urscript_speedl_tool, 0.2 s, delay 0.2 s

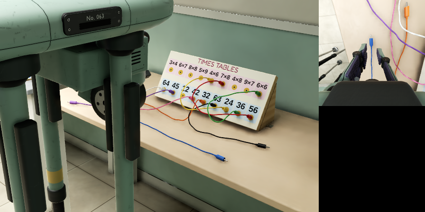R -99 540 1325, -12 98 12, 71 0 70, 26. Base. Camera 636, 1 40 92, 100 -3 0

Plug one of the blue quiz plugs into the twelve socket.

speedl(in_tool([0.000, -0.001, 0.004, -0.01, 0.01, 0.00]), a=5)
rq_move(199)
set_base([0.000, 0.000, 0.00])
